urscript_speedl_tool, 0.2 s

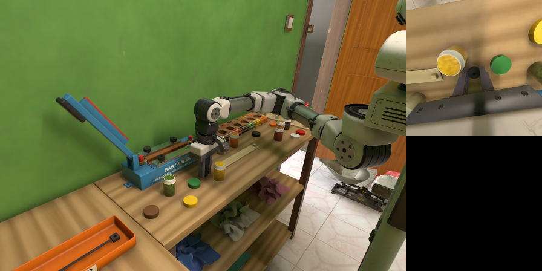R 22 474 725, 0 100 2, -60 1 -80, 24. Base. Camera 495, 2 42 91, 100 -4 0

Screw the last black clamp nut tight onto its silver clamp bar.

speedl(in_tool([-0.001, -0.001, -0.098, -0.02, 0.02, -1.67]), a=5)
rq_move(223)
set_base([0.000, 0.000, 0.00])
